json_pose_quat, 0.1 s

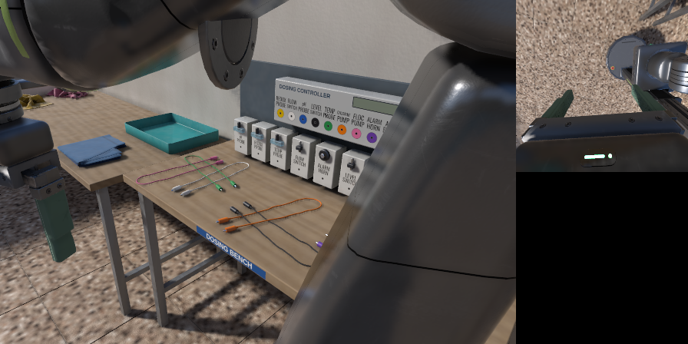R 102 325 401, 0 0 -100, 0 -100 0, 110. Base. Camera -79 -16 615, 84 35 -43, 39 -92 1
{"arm": {"position": [0.102, 0.325, 0.401], "rotation": [0.000, -1.000, 0.000, -0.001], "gripper": 0.110}, "base": [0.000, 0.000, 0.000]}

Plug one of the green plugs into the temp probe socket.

{"arm": {"rotation": [0.000, -1.000, 0.000, 0.000]}, "base": [0.008, 0.016, -0.011]}
